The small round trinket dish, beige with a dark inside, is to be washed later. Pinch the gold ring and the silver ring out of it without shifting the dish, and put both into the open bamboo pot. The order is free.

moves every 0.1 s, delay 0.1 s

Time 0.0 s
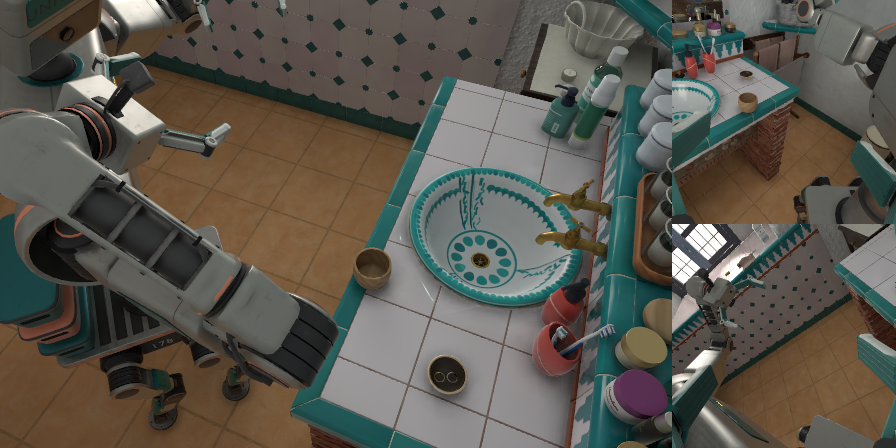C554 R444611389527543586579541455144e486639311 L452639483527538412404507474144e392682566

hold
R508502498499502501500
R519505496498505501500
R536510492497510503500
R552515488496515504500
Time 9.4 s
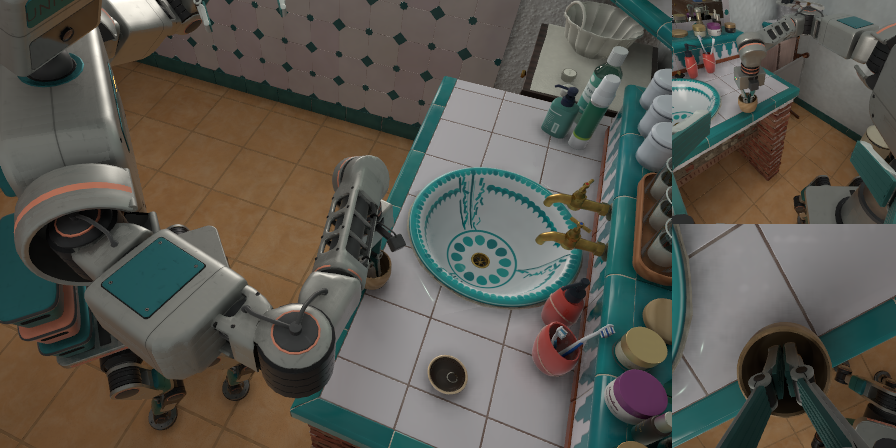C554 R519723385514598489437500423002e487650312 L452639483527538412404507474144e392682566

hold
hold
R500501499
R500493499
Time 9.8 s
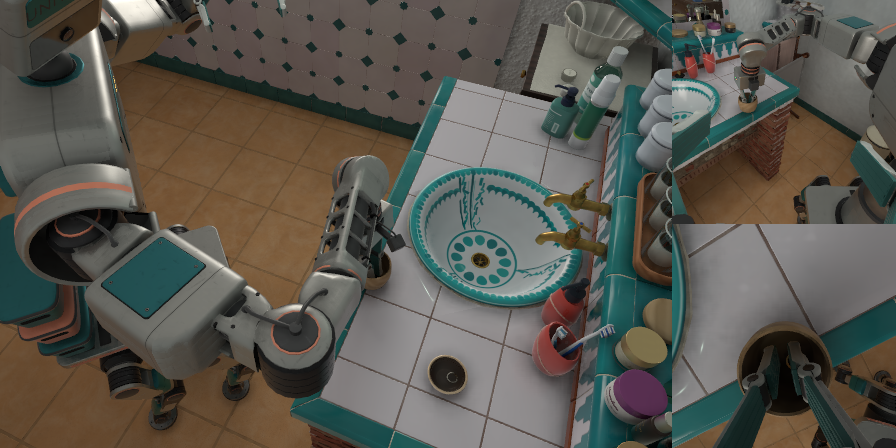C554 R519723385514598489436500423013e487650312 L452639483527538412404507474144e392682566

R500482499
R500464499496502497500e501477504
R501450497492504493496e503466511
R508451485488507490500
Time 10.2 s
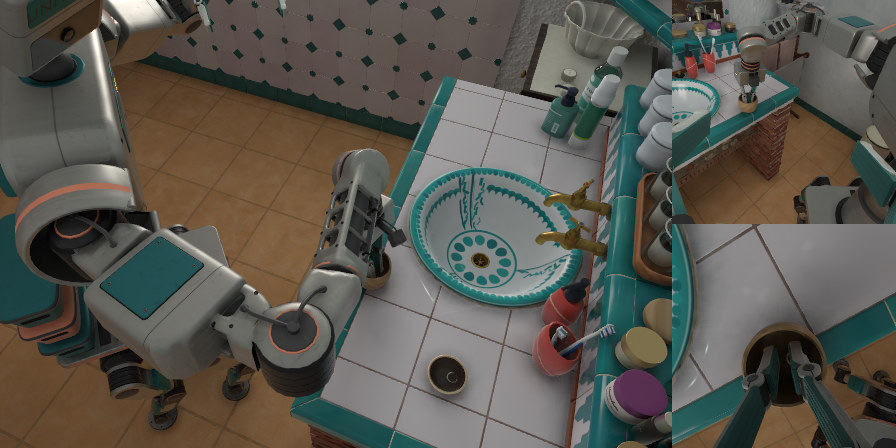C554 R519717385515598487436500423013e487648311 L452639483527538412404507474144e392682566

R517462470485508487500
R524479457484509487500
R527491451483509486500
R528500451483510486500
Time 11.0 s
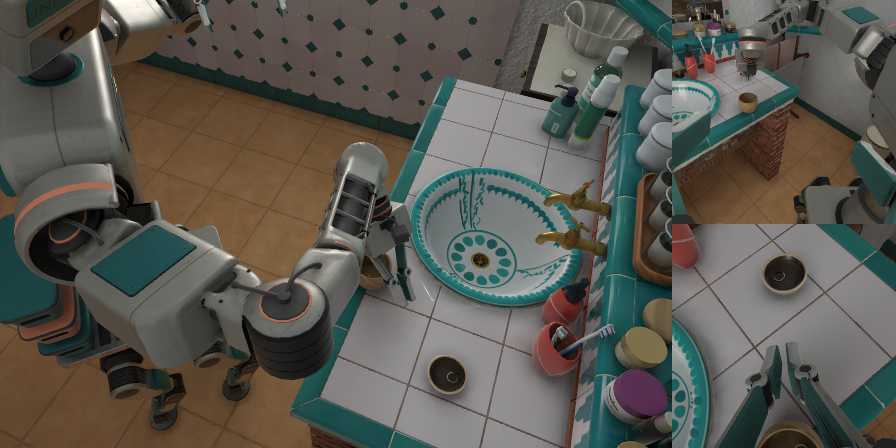C554 R533707360535580452422497438008e486635313 L452639483527538412404507474144e392682566

R528515452485508487500e503496507
R523514460488506489500e503499506
R518513469491504492500e503502505
R511508481e502500504
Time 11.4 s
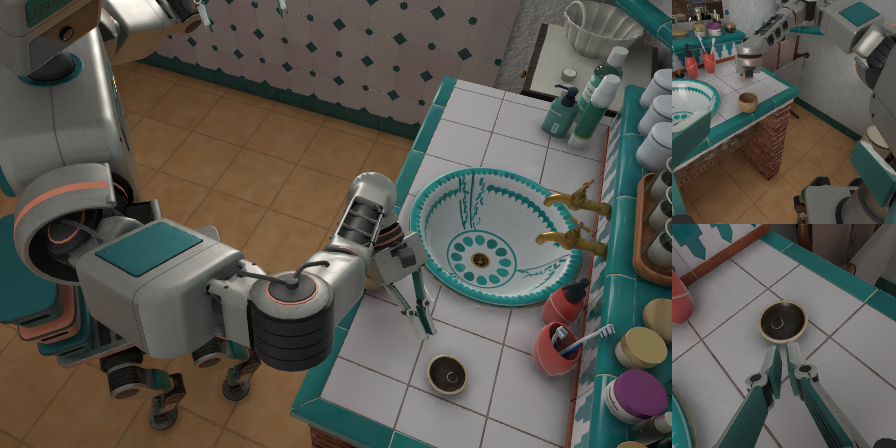C554 R541711346541566437417499445008e487634315 L452639483527538412404507474144e391682566

R506504491497501497500
hold
hold
R500500500500500500500
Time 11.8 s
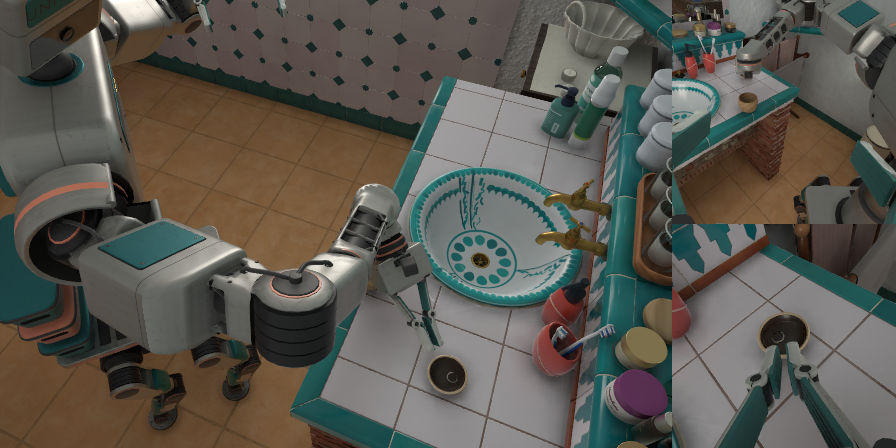C554 R544713343542563434416500446008e488634316 L452639483527538412404507474144e392682566

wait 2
R505503492
R510506483
R516509474
R518512470e493507485
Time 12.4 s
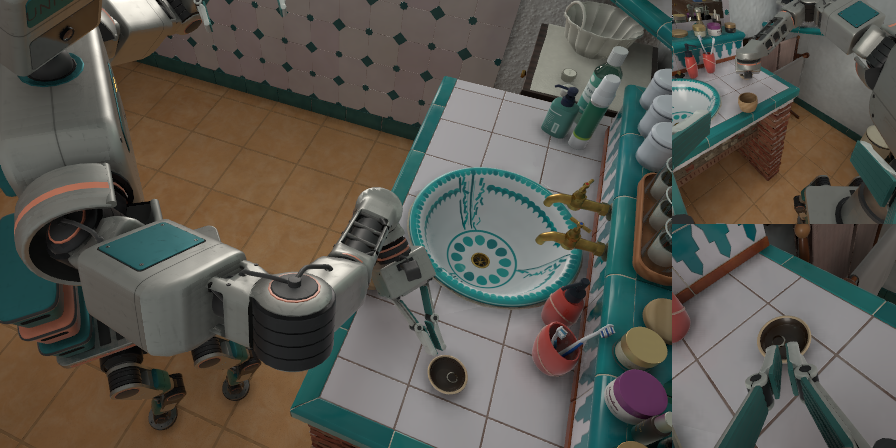C554 R545714340542563434416500446008e487635315 L452639483527538412404507474144e392682566

R518514471
R515515475
R510517482
R507518489
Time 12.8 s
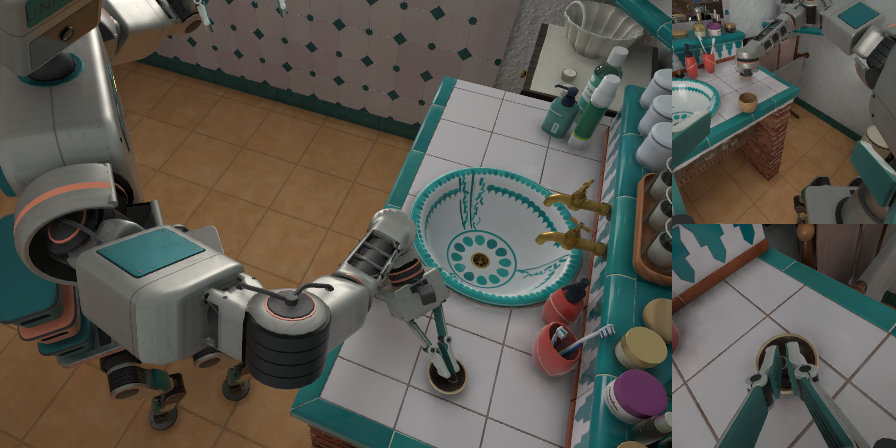C554 R551718331542563434416500446008e485637311 L452639483527538412404507474144e392682566

R503516495
R502513498
R500508499
hold
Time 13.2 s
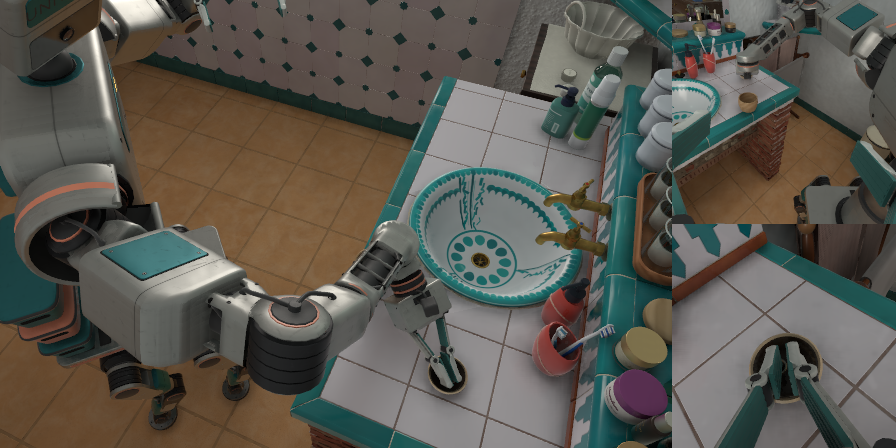C554 R552723329542563434416500446008e486640310 L452639483527538412404507474144e392682566

R500502500
hold
R500502500500500500492
hold
hold
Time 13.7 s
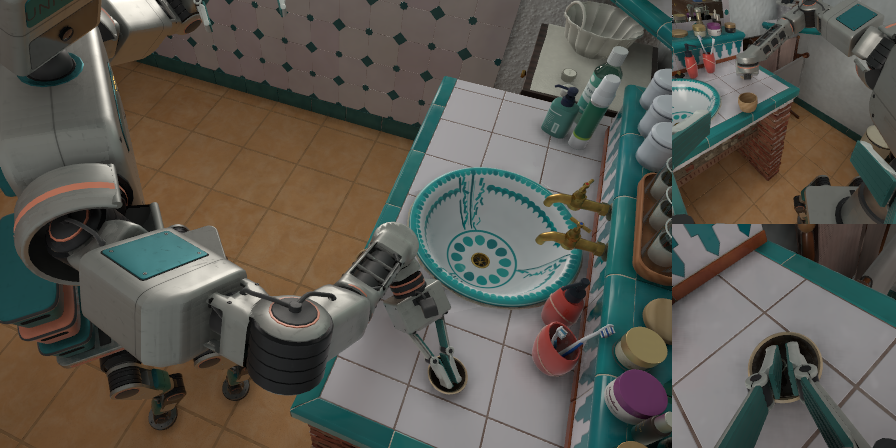C554 R552723329542563434416500446007e486641310 L452639483527538412404507474144e391682566

hold
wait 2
R500495500
R499487501501500501500
R495475509502500502500
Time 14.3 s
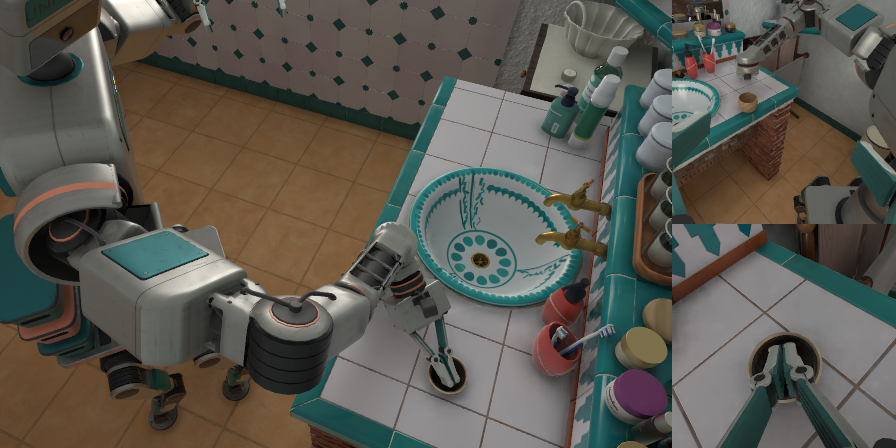C554 R552723329542562434416500446001e486641310 L452639483527538412404507474144e391682566

R488466520504499503500
R479464535507499506500
R472468546511498508500e497478502
R468473555515498511500e497480504
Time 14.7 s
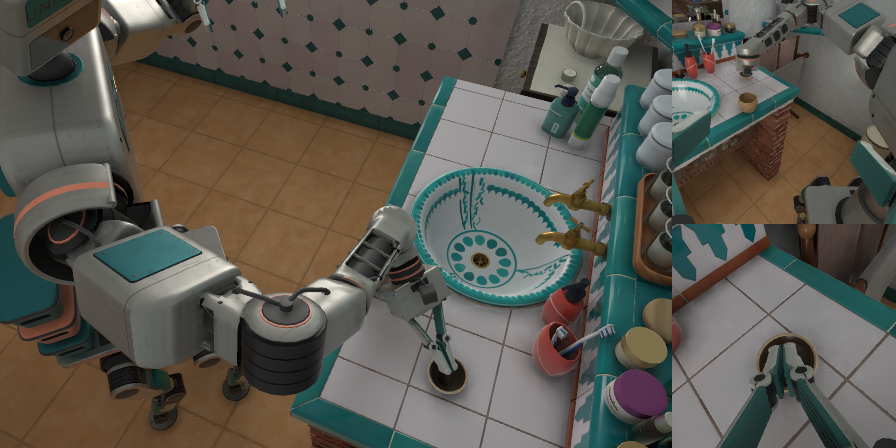C554 R549715334541566437416500445001e484636309 L452639483527538412404507474144e392682566

R465479560517497512500e499486504
R464483563519497513500
R463488564519496514500
R463491565519496514500
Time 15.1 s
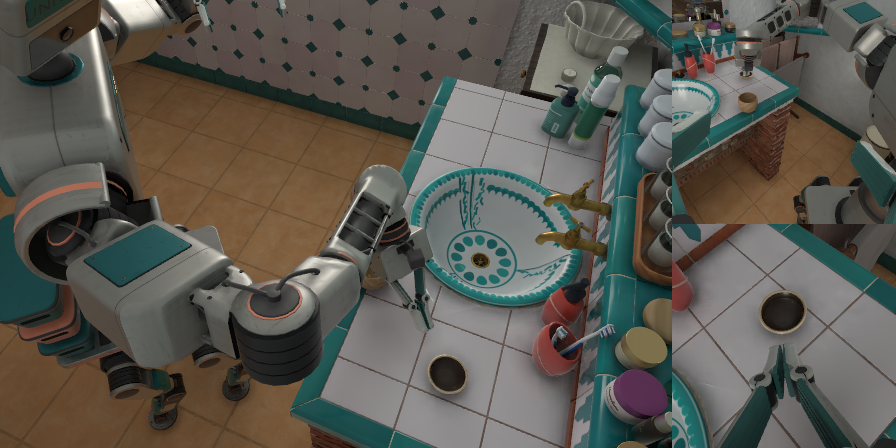C554 R538707352534580450418500443001e484631310 L452639483527538412404507474144e392682566

R462494565519496514500
R463497563518497513500
R466500559516498512500
R472502548513498509500
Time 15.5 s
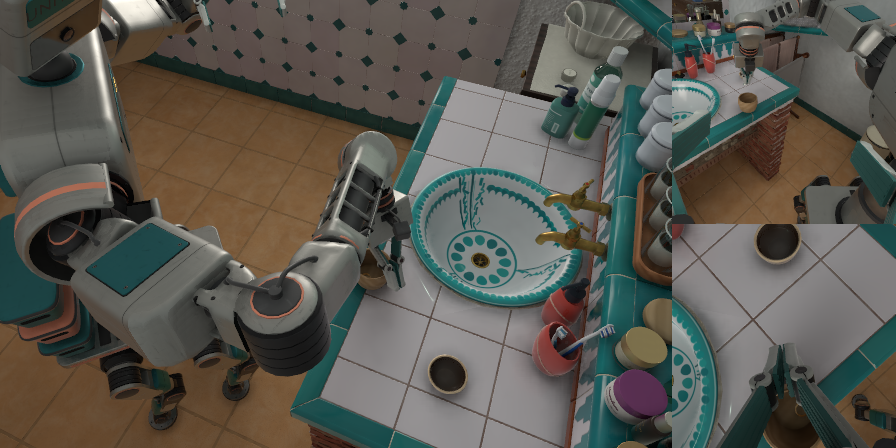C554 R527704372523592468421499439001e485632313 L452639483527538412404507474144e392682566

R479503537510498507500
R487504523
hold
hold
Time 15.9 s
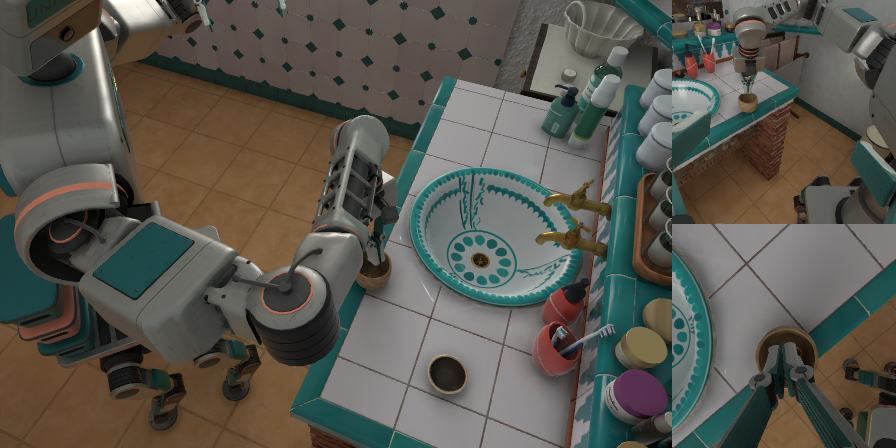C554 R519705385516597480422500438001e488634316 L452639483527538412404507474144e392682566

R499500501
hold
hold
R501509498
R502518497
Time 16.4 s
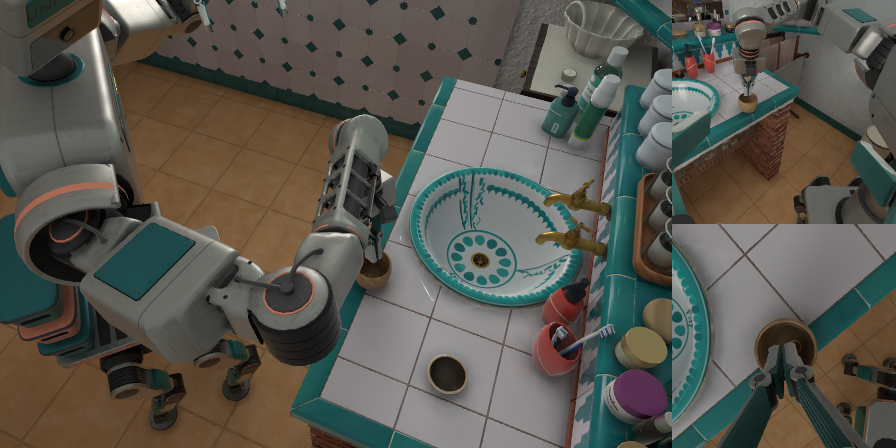C554 R518705386515597481422500437001e488634317 L452639483527538412404507474144e392682566

R503530496
R504535496
R503535497e502515499
R501531498e502512500
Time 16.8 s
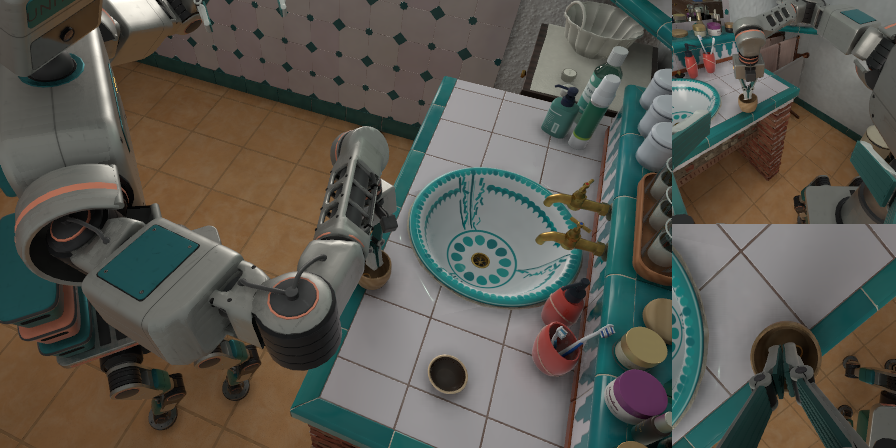C554 R519713385515597481422499437001e489638316 L452639483527538412404507474144e392682566

R500524499
R500518499
hold
R500505500
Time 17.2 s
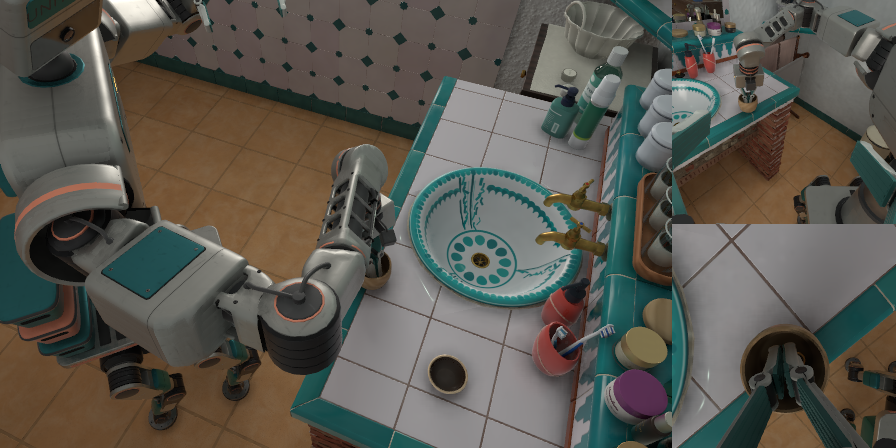C554 R519721384515597481422500437001e489642317 L453639483527538412404507474144e392682566

hold
hold
hold
hold
R500500500500500500510
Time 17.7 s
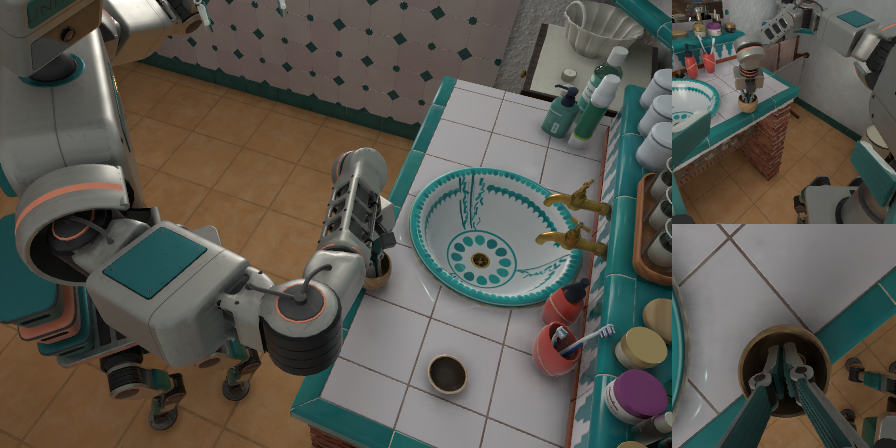C554 R519722384515597481422500437001e489642317 L452639483527538412404507474144e392682566

R500500500500500500507
hold
hold
R500494500
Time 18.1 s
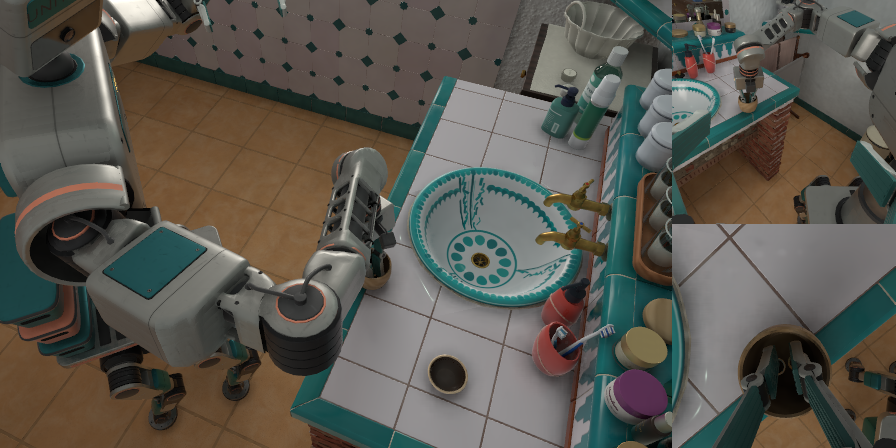C554 R519722384515597481422500437013e489642317 L452639483527538412404507474144e392682566

R500484500
R499470501497500497500
R498458502491500493500
R496451505485500488500
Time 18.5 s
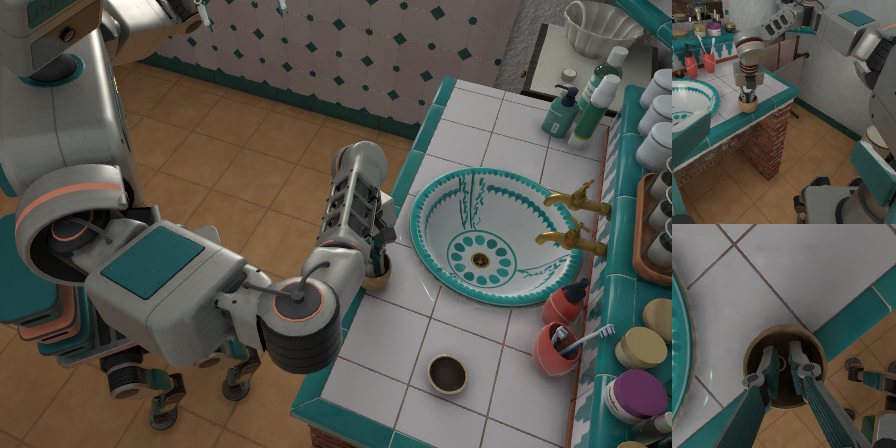C554 R519717384516597480422500437013e489640316 L452639483527538412404507474144e392682566

R494449508481500486500
R491451511479501484540
R489452514479501484540
R487457516481501485540
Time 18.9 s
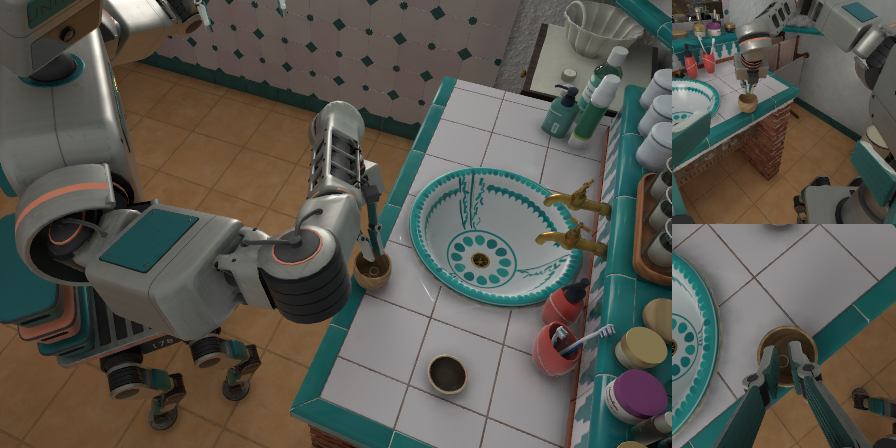C554 R517702387531587462422500437013e491628327 L452639483527538411404507474144e392682566

R487465518484500488540
R488476514489500492540
R493487509493500496540
R497494504497500498540
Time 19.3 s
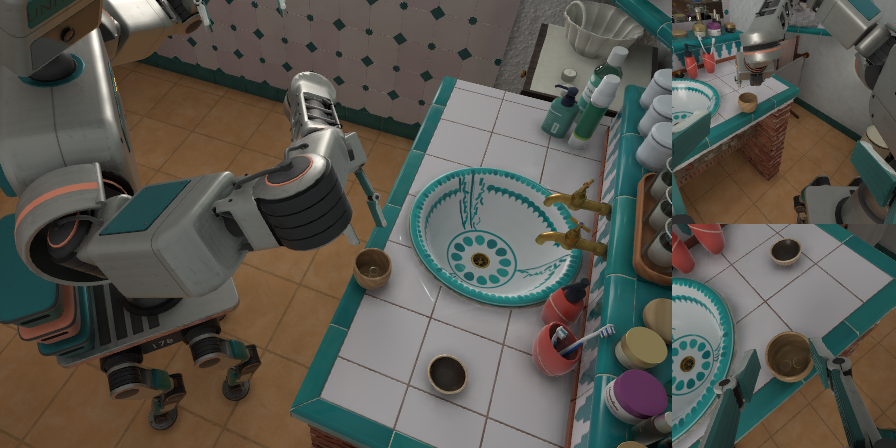C554 R513691392541575449422500438067e490615344 L452639483527538411404507474144e392682566

R499499501499500500540
R500500500500500500540
R500500500500500500534
hold
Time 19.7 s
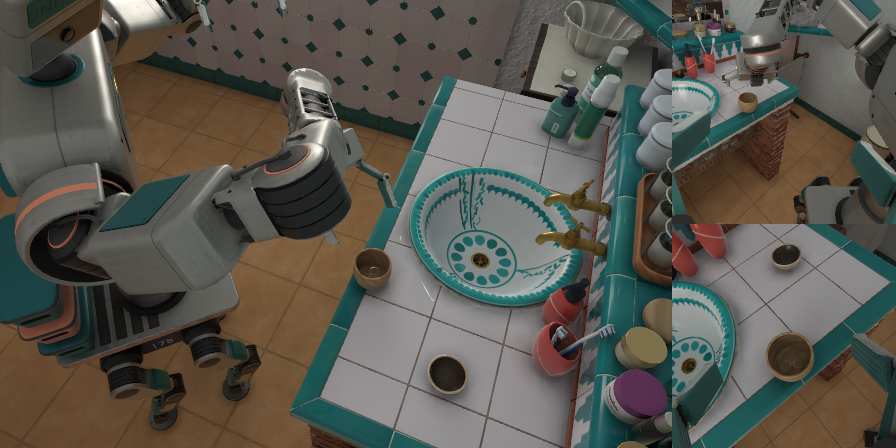C554 R513690392542574448422500438144e490613347 L452639483527538412404507474144e392682566

hold
hold
hold
hold
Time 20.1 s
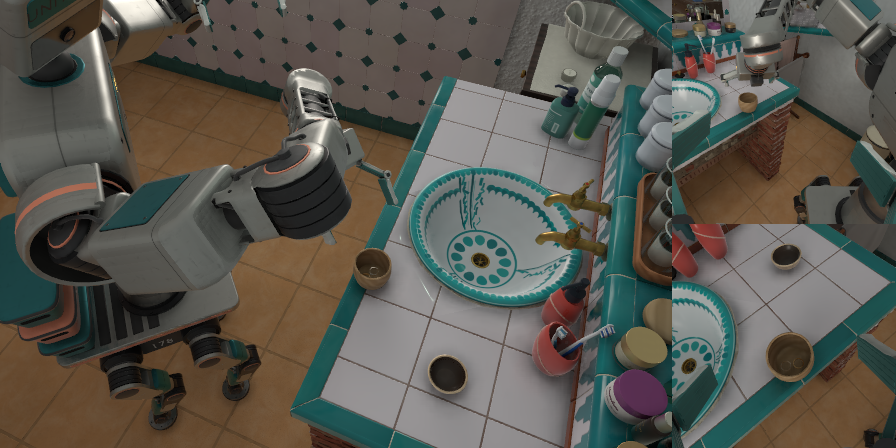C554 R513690392542574447422500438144e490613347 L452639483527538412404507474144e392682566

hold
hold
hold
hold
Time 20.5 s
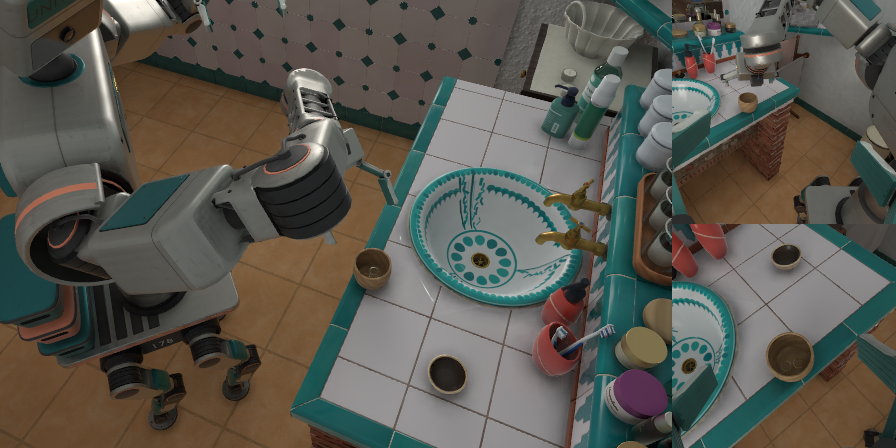C554 R513690392542574447422500438144e490613347 L452639483527538412404507474144e392682566

done
